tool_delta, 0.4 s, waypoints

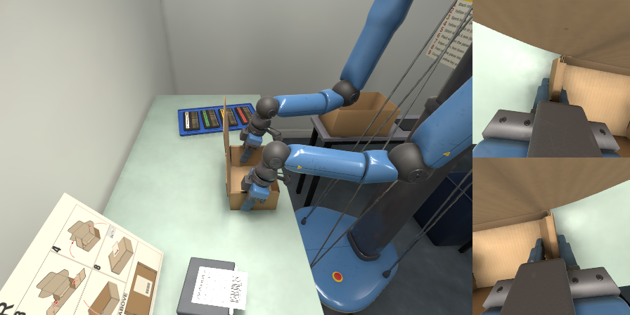R 41 594 697, -31 95 0, -2 0 100, 29. L 43 611 475, -32 95 0, -2 -1 100, 13. Base. Camera 635, 1 65 76, 100 -2 0

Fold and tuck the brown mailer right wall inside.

R500511502496499500488 L499500502499501500490 B500500500
